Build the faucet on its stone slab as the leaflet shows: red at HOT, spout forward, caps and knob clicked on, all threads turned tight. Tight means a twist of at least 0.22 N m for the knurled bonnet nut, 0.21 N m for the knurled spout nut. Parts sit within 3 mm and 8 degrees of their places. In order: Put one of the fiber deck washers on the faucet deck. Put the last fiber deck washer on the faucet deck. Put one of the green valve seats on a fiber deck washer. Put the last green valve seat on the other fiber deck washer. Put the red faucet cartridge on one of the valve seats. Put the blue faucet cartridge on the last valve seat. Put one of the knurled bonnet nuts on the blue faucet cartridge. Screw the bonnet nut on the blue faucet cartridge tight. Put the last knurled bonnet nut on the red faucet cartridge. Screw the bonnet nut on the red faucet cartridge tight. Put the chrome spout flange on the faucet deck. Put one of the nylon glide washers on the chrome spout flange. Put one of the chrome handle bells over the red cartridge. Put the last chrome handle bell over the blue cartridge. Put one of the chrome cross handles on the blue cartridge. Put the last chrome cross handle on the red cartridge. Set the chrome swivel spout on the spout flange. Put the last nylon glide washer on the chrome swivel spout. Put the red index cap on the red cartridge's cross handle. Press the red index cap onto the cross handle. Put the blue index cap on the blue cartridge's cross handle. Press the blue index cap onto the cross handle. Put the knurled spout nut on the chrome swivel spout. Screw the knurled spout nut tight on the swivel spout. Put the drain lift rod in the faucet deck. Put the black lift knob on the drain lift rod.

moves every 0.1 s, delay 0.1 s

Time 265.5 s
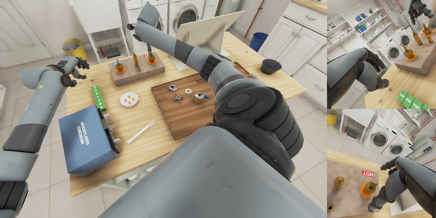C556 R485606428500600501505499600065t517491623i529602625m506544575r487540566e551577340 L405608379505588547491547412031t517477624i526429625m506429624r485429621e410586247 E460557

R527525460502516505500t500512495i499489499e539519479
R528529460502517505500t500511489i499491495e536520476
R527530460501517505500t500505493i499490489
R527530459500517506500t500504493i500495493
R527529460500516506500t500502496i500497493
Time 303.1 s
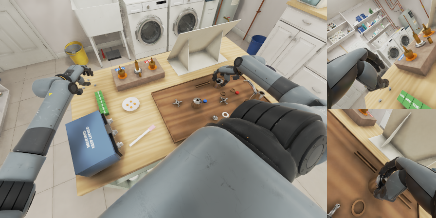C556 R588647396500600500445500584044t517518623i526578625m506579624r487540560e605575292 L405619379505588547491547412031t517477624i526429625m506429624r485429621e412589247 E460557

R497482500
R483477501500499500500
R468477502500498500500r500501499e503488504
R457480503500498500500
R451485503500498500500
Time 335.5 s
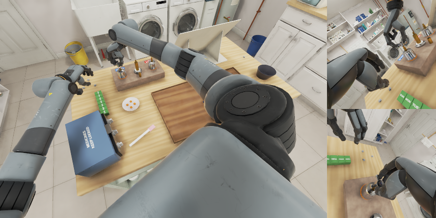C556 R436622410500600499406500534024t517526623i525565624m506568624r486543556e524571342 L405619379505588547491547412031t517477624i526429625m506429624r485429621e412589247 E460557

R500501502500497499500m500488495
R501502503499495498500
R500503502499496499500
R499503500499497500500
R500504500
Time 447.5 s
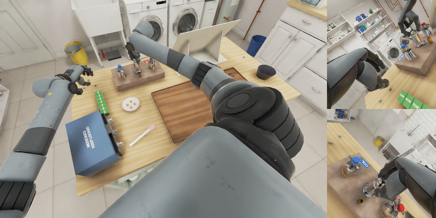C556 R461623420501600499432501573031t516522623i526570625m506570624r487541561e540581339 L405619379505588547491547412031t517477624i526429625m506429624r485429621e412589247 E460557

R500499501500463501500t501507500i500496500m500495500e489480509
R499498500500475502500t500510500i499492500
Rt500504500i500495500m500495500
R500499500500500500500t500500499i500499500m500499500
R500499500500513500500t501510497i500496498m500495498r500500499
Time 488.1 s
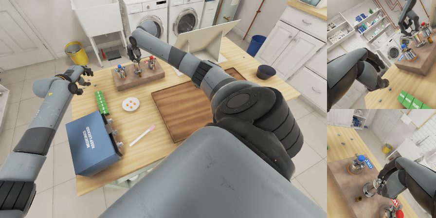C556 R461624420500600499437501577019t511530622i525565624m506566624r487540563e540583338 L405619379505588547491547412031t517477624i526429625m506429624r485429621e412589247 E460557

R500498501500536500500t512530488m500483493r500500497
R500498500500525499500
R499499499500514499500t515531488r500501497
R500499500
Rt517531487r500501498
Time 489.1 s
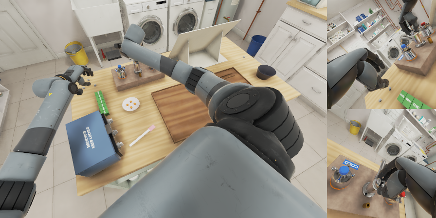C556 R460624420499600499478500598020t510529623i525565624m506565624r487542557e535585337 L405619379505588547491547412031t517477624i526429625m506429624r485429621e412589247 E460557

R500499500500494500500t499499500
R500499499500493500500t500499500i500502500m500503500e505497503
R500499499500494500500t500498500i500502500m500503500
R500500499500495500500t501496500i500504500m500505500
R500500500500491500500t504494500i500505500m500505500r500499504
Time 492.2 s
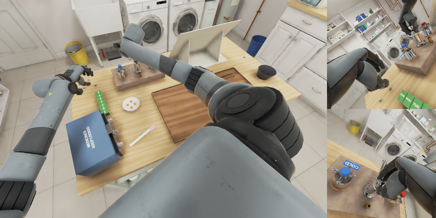C556 R460623420499600499479501598020t513528623i525562624m506565624r487541558e535584337 L405619379505588547491547412031t517477624i526429625m506429624r485429621e412589247 E460557

R503500500500498500500t503511498i500495499m500494498
R502500500500495500500t499500500i500501500m500501500r500500501 L500499499
R502500500500493500500t499499500r500499501
R502500500500492500500t499499500i500501500m500502500
R502500500500493500500t500498500i500501500m500502500
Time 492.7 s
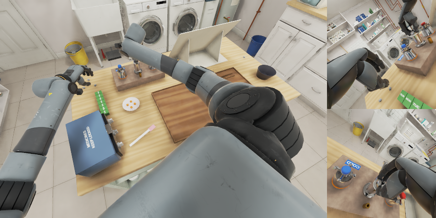C556 R460623420499600499473501596024t513526623i525565624m506567624r487541558e535584337 L405619379505588547491547412031t517477624i526429625m506429624r485429621e412589247 E460557

R502500500500494500500t500496500i500504500m500504500
R501500500500491500500t502496500i500505500m500503500r500499504
R500499500500486500500t503498500i500505500r500499506
R499499500501486500500i500503500e508494503
R499499500501489500500t502501500i500501500r500500505
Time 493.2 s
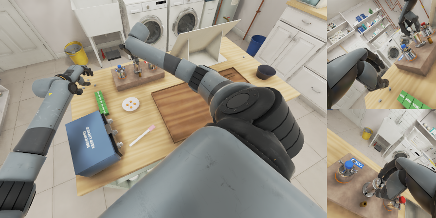C556 R461623420500600499457501590033t514522623i526570625m506571624r487540561e538584338 L405619379505588547491547412031t517477624i526429625m506429624r485429621e412589247 E460557

R500499499500494500500
hold
Rr500500501
Rt500501500i500499500m500499500
Rt500504500i500495500m500495500
hold
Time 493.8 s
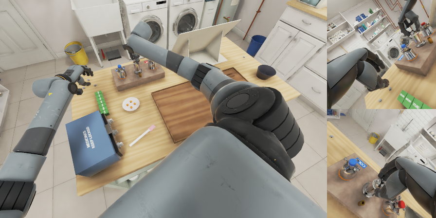C556 R460623420500600499448500585031t516523623i526571625m506570624r487540566e540582339 L405619379505588547491547412031t517477624i526429625m506429624r485429621e412589247 E460557

Rt500504500i500495500m500495500
R500500500t500501500i500495500m500495500
Rt500499500i500499500m500499500
Rt501509498i500496499m500496498r500500499
Rt503522494i499491497m500491496r500500497
Rt504532488i499485495m500486494
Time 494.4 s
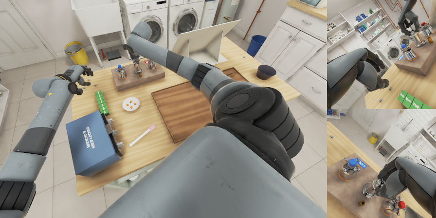C556 R461623420500600499448501585022t516527623i525565625m506565624r487540565e540582339 L405619379505588547491547412031t517477624i526429625m506429624r485429621e412589247 E460557

R500500500500502500500r500500497
R500500500500504500500t504530489i499484495m500485494r500500497
R500500500500513500500
R500500500499523500500r500500497
R501500500499523500500t507530488r500500497
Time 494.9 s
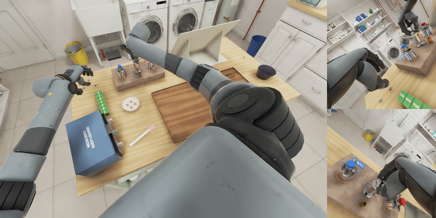C556 R460623420499600499465501594020t513528623i525564624m506565625r487540561e537584338 L405619379505588547491547412031t517477624i526429625m506429624r485429621e412589247 E460557

R501500501500517500500
R502500501500509500500
Rt509531488m500483492r500501498
hold
R504500501500501499500 L502500501
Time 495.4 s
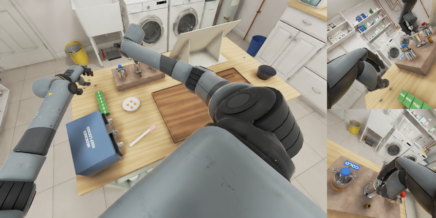C556 R460623420499600499479501598019t514528623i525563624m506565624r487541558e535584337 L405619379505588547491547412031t517477624i526429625m506429624r485429621e412589247 E460557

Rt509531488m500483493r500502499
R503500500500501500500
Rt507526491i499489496m500486494
R504500500500498500500t502511497i500495499m500494498r500499500
R502500500500494500500t499500500i500501500m500501500 L500499498
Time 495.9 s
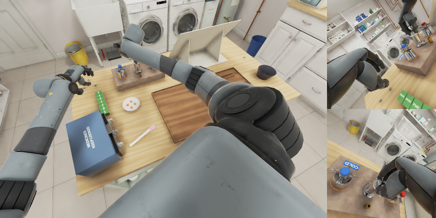C556 R460623420499600499479500598020t516528623i525563624m506565624r486543556e535584337 L405620379505588547491547412031t517477624i526429625m506429624r485429621e412589247 E460557

R502500500500493500500t499499500
R502500500500492500500t499499500i500501500m500502500
R502500500500493500500t499498500i500501500m500502500
R502500500500494500500t499496500i500503500m500504500r500500501
R501500500500490500500t501496500i500505500r500499505
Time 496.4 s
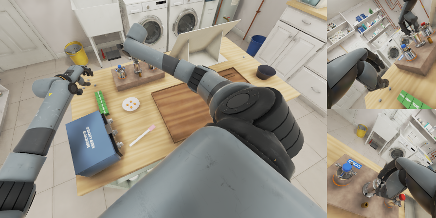C556 R461623420500600499466500594027t515524623i525567625m506569625r487541557e537584338 L405619379505588547491547412031t517477624i526429625m506429624r485429621e412589247 E460557

R500499500500485500500t501497500i500505499r500499507
R499499500500486500500t502499500i500503500r500499507
R499499500500490500500i500501500r500500505
R499499500500494501500t501501500r500500503 L499500500
Ri500499500r500500502
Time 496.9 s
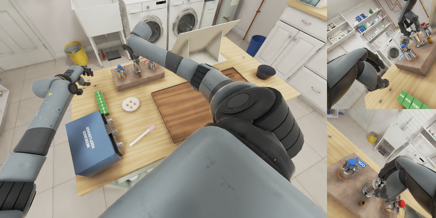C556 R460623420500600499448500585033t517522623i526572625m506571625r487540565e539583338 L405619379505588547491547412031t517477624i526429625m506429624r485429621e412589247 E460557

R500500499500500500500
R501500499t500501500i500499500m500498500r500500501
Rt500504500i500495500m500495500 L501500500
R501500500t500504500m500495500
Rt500504500i500495500m500495500
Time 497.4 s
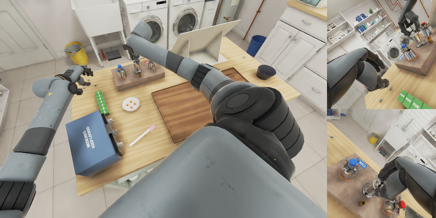C556 R460623420500600499448500585026t517525623i525568625m506567625r487540567e540583338 L405619379505588547491547412031t517477624i526429625m506429624r485429621e412589247 E460557

Rt500504500i500495500m500495500
Rt500501500i500499500m500498500
Rt501514496i499493498m500494497r500500498
Rt503525491i499488495m500488494r500500497
Rt504531488i499484495m500485493
R500499500500502500500t504529489r500500497
R500499500500504500500t504529489i499483495m500485494r500500497
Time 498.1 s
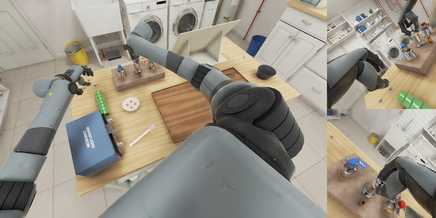C556 R461624420499600499449500586020t516529623i525566624m506564624r487540563e539583338 L405619379505588547491547412031t517477624i526429625m506429624r485429621e412589247 E460557

R500499500500513500500
R500500500500523500500r500500497
R500500500500523500500
R501500500500517499500t508530488i499485495r500500497
R501500500499509499500
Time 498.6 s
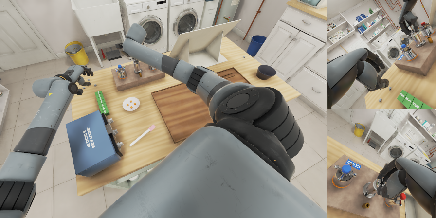C556 R460623420499600500477500597019t511528623i525564624m506565625r487540559e535585337 L405619379505588547491547412031t517477624i526429625m506429624r485429621e412589247 E460557

Rt512530488i499486495m500484493r500501498
R502500500500501500500
hold
Rt512531488r500501499
hold
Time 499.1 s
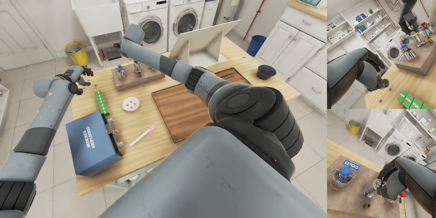C556 R460623420500600499479500598020t512528623i525564624m506565624r487541557e535585337 L405619379505588547491547412031t517477624i526429625m506429624r485429621e412589247 E460557

Rt507518495i499492497m500491496
Rt500502500i500499500m500499500r500499501
Rt499499500i500501500m500501500
Rt499499500i500501500m500502500
Rt500499500i500501500m500502500
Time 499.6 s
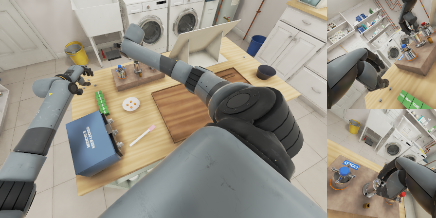C556 R461623420500600499480501598023t512526623i525566625m506566625r487541558e534585337 L405619379505588547491547412031t517477624i526429625m506429624r485429621e412589247 E460557

Rt500498500i500502500m500503500
Rt502492500i501508500m500507500r500500503
Rt503493500i501509500r500499505
Rt504495500i501506500r500499506
Ri500501500r500500506
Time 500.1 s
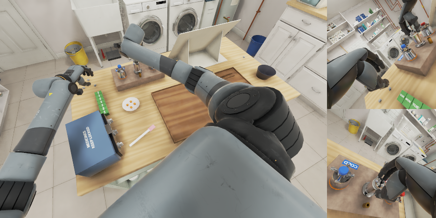C556 R461623420500600499480501598039t515519623i526575625m506573625r487540562e534585337 L405619379505588547491547412031t517477624i526429625m506429624r485429621e412589247 E460557

Rt502500500
hold
Rr500500501
hold
R500493501500501500500
R501478502500502500500
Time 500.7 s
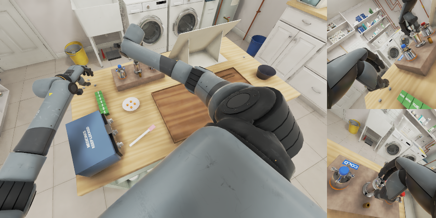C556 R461623420500600499480501598038t516519623i526574625m506574625r487540566e534585337 L405619379505588547491547412031t517477624i526429625m506429624r485429621e412589247 E460557

R502472507500506500500t500504501i500495500m500495500e496486508
R503482516500513500500
R504494524500517500500t500504500i500495500m500495500
R504501526500519500500t500505500i499495500m500495500
R504502526500519500500t500506500i500495500m500495500
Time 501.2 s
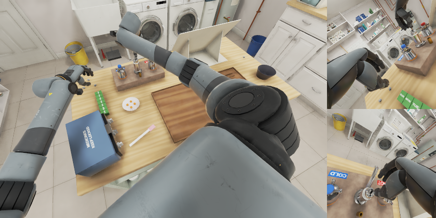C556 R462615430499600499505501600028t517524624i525568625m506568625r487540566e525577340 L405619379505588547491547412031t517477624i526429625m506429624r485429621e412589247 E460557

R503502524500518500500i499495500m500495500
R503505519501515499500t500505500i499494500m500495500
R502513511501509499500t500505500i499495500m500495500
R501520506501505500500t500505500i499494500m500495500
R501523503t500505500i499494500m500495500
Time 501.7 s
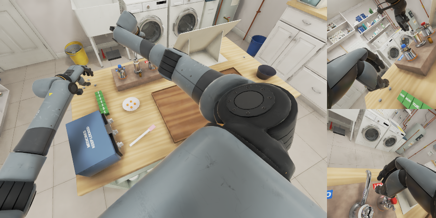C556 R464620438500600499527501596012t517532624i525560625m506560625r487540566e508568339 L405619379505588547491547412031t517477624i526429625m506429624r485429621e412589247 E460557

R500523501t500506500i499494500m500495500
R499522499t500506500i499494500m500495500e485498493
R498518498t500506500i500495500m500494500e485497494
R500511499t500506500e491498497
Rt501508497i500495498m500496498e497499500
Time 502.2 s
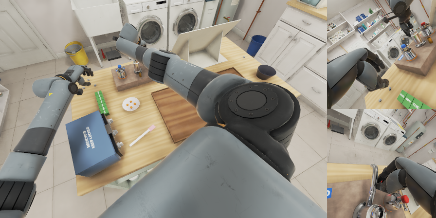C556 R464630438500600500527500596000t517539624i524553625m506552625r487540566e501567335 L405619379505588547491547412031t517477624i526429625m506429624r485429621e412589247 E460557

R499500501500497500500t502514495i499492497m500493497r500500498e507501503
R497500500500494500500t502514495r500500497e514506507
R497500500500493500500t502515495i499492497m500494497
R496499500500493500500t501505498i500496498m500499499r500500497
R495499500500493500500t500501499i500499499m500501500r500500497
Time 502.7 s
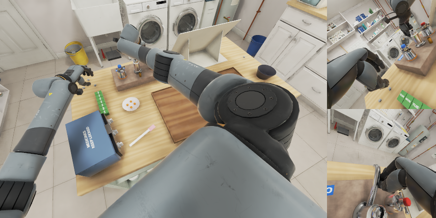C556 R463630438500600500518500598000t516542623i524552625m506550624r487540563e506569337 L405619379505588547491547412031t517477624i526429625m506429624r485429621e412589247 E460557

R494499499500493500500t501507497i500496498m500498499
R494499499500492500500t503518493i499490496m500492496r500501498
R493499499501492500500t504522491i499487495m500490495r500501498
R491499499501492501500t504524489i499486494m500489494r500501497
R490499498500492501500t504526487i499484493m500488493 L498500499
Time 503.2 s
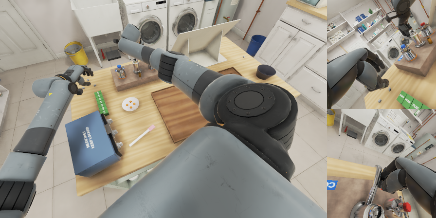C556 R461630438500600500506500600000t516544622i524552625m506549624r487541560e509570338 L405619379504588547491547412031t517477624i526429625m506429624r485429621e411589247 E460557

R489499497500492500500r500501498
R487499497500492500500
R486499497500491500500r500501499
R485499496500491500500t504524488m500489494
R484499496500491501500 L497501499
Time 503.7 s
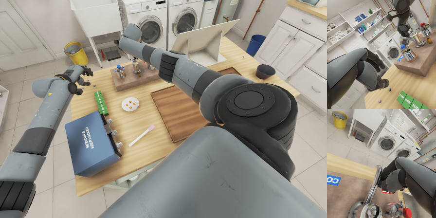C556 R459630439501600500492500600000t516545622i524552625m506549623r486543557e509570339 L405619379504588547491547412031t517477624i526429625m506429624r485429621e411589247 E460557

R483499496500491501500
R482499495501491500500t504523489i499485494m500490494
R482499495501491500500t503520491i499488495m500492495
R483499495t502513494i499491496m500495497r500501498
Rt501506497i500495498m500498499 L497500499
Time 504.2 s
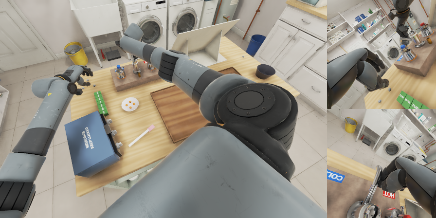C556 R457630439500600500480500598000t516544622i524552625m506549624r486543557e509570339 L404619379504588547491547412031t517477624i526429625m506429624r485429621e411589247 E460557

R486499494500497500500t500501499i500499499m500501500r500501498
Rt500500499m500502501r500500501
Ri500499500r500499503
Ri500500501r500498504
Rr500498504
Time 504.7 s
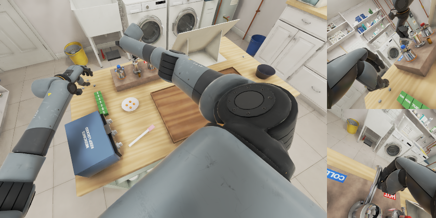C556 R456630438500600500479500598000t516542622i524552625m506551624r486543557e508569339 L404619379504588547491547412031t517477624i526429625m506429624r485429621e411589247 E460557

Ri500499499
R489499495
R489499494500497500500r500500501
R488499494500496500500
R488499496500496500500i500499500 L498501500
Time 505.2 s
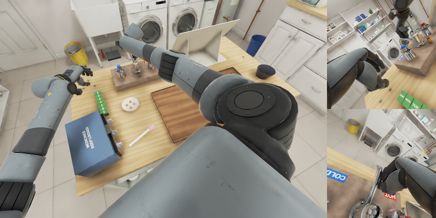C556 R456630438500600500477500597000t516542622i524553625m506551625r487541561e509570339 L404619379504588547491547412031t517477624i526429625m506429624r485429621e411589247 E460557

R489499496500498500500
R492499496500503500500
R497499497500509500500
R501499498500514500500t500506499i500496499m500498499r500500501
R504498499500516500500t502517493i499490495m500492495 L499500500
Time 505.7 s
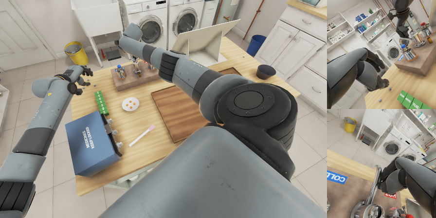C556 R457630438500600500489500599000t516542622i524553625m506551624r487541561e509570338 L405619379505588547491547412031t517477624i526429625m506429624r485429621e411589247 E460557

R507490500500515500500t504528487i499484492m500487492r500500499 L501500501
R507480500500511499500t505528486i499483492m500486492r500500497
R507468495500504499500 L502500501
R506461487500497500500e542502513
R506472474500490500500t504516492i499490495m500494495r500500501e553509509 L502499500
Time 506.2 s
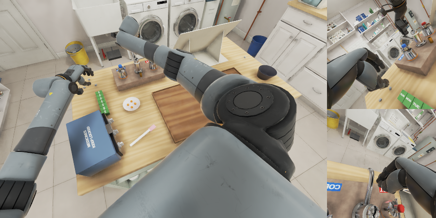C556 R460620437500600500503500600000t516546621i524553625m506549624r487541559e515570340 L406619380505588547491547412031t517477624i526429625m506429624r485429621e412589247 E460557

R505489462500485500500t501494500i501508500m500510499r500499505e553515503
R502501462499485500500t501479502i502517500m500520501r500499506
R500506471499488500500t500475502m500517501r500500506 L498500499
R499506484499493499500t500479502i501514500m500515502r500500504
R497503494 L497501499
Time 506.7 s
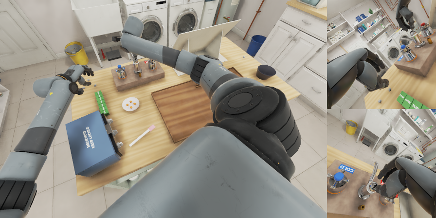C556 R461617421500600501481499598024t517527623i525568625m506567624r487541565e538576342 L405619380505588547491547412031t517477624i526429625m506429624r485429621e412589248 E460557

R498501498
Rm500502500
R501500500500499500500
R500501500500496500500
R500502500500491500500
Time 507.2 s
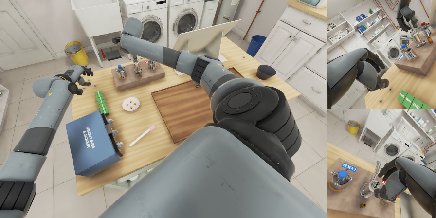C556 R461617420500600500479500598036t517520623i526573625m506573625r487540567e539577341 L405619379505588547491547412031t517477624i526429625m506429624r485429621e412589247 E460557

R500503500500487501500
R500503500500485501500
R500503499500484500500
R500503499500483500500
R499503499500483500500
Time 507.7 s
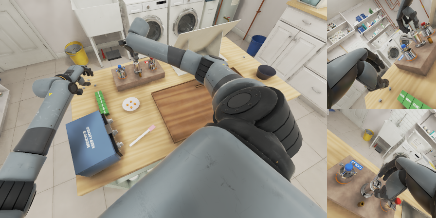C556 R461619420500600500454500589036t517520623i526573625m506573625r487540567e542576341 L405619379505588547491547412031t517477624i526429625m506429624r485429621e412589247 E460557

R500503500500485500500
R500503500501488500500
R500504500500490500500
R500507500500494500500
R500509500
